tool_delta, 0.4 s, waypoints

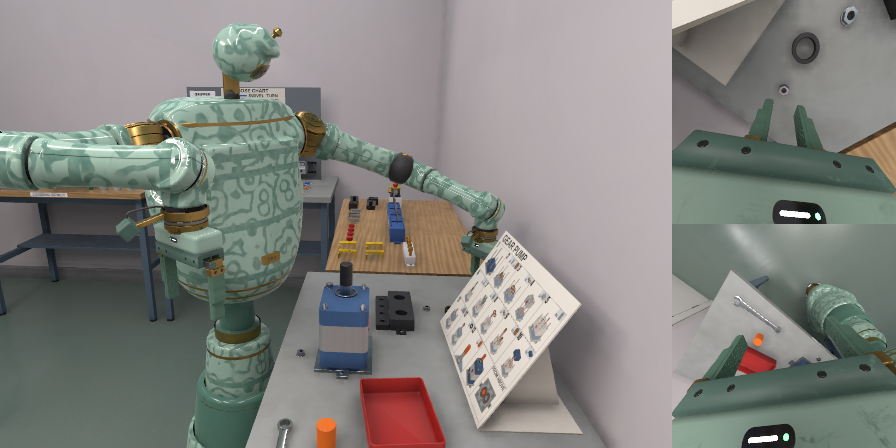R -223 327 686, 0 100 0, -77 1 64, 110. L 407 527 1243, 0 100 1, -47 -1 88, 31. Base. Camera 621, 0 28 96, 100 0 0

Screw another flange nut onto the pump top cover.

R500500500 L499500577500500497500 B500500500
